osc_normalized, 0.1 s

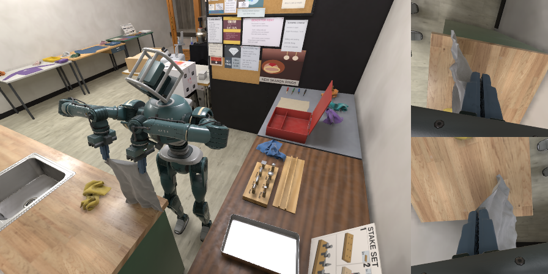R 374 -154 403, 26 -4 -97, -96 14 -26, 2. L 399 67 402, 25 -4 -97, 96 -14 25, 2. Base. Camera 844 551 1005, -74 -30 -61, -33 94 -7

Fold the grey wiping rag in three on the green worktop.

[0.042, -0.006, -0.037, 0.003, -0.011, 0.001, 0.92, 0.053, -0.005, -0.044, 0.000, 0.000, 0.000, 1.00, 0.000, 0.000, 0.000]
